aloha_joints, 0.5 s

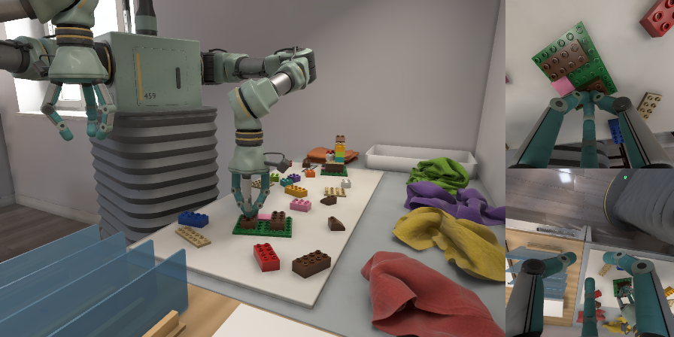R joints 91 63 -70 132 -125 133 112, 348 -288 239, 0 0 -100, 0 100 0, 47, tips 0 -31 146, 27 16 147, -27 16 147. L joints 90 9 -107 87 -114 86 2, 494 -9 52, 0 0 -100, 64 -77 0, 0, tips 0 6 147, 4 -4 146, -6 -5 146. Torso joints 358. Base. Camera 1009 -462 317, -72 65 -24, 67 74 0
[1.567, 0.156, -1.876, 1.513, -1.997, 1.498, 0.042, 0.00, 0.000, 0.006, 0.147, 0.004, -0.004, 0.146, -0.006, -0.005, 0.146, 1.587, 1.096, -1.219, 2.296, -2.174, 2.324, 1.949, 0.33, 0.000, -0.031, 0.146, 0.027, 0.016, 0.147, -0.027, 0.016, 0.147, 0.358, 0.000, 0.000, 0.000]

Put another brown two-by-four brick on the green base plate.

[1.631, 0.238, -1.864, 1.651, -1.983, 1.530, 0.072, 0.33, 0.000, 0.032, 0.146, 0.027, -0.016, 0.146, -0.027, -0.015, 0.147, 1.564, 0.917, -1.263, 2.120, -2.270, 2.314, 2.054, 0.33, 0.000, -0.032, 0.147, 0.027, 0.016, 0.147, -0.027, 0.016, 0.147, 0.358, 0.000, 0.000, 0.000]
